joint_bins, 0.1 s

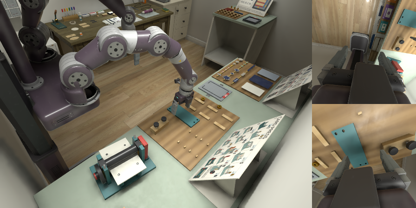R joints 22 58 25 61 3 37 75, 506 -358 938, -2 4 -100, -99 15 2, 94. L joints -33 18 30 82 0 49 33, 413 -42 1147, 0 0 -100, 0 -100 0, 94. Torso joints 872. Base. Camera -142 -769 1679, 53 49 -69, 71 -70 5

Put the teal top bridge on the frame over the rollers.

125 142 120 114 126 136 125 255 128 128 128 128 128 128 128 255 128 128 128 128
